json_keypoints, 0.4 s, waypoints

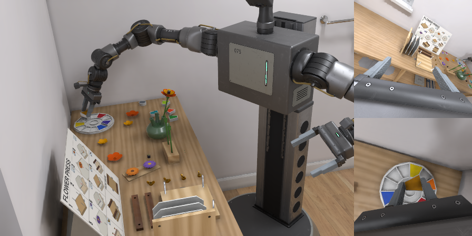R 490 -737 80, 35 -22 -91, -7 -98 21, 42. L 394 419 296, 74 -51 -44, -45 -86 24, 110. Base. Camera 1270 925 962, -56 -68 -47, -75 66 -6
{"right": {"points": [447.2, -711.5, 189.0, 491.8, -707.1, 73.5, 487.7, -767.7, 86.3]}, "left": {"points": [305.6, 480.8, 348.6, 364.4, 363.4, 311.7, 423.4, 474.8, 280.1]}, "base": [0.0, 0.0, 0.000]}

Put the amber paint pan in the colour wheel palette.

{"right": {"points": [446.6, -758.2, 186.3, 489.9, -745.6, 72.0, 502.9, -795.7, 83.7]}, "left": {"points": [305.7, 480.9, 348.6, 364.5, 363.4, 311.6, 423.6, 474.9, 280.1]}, "base": [0.2, 0.0, 0.000]}
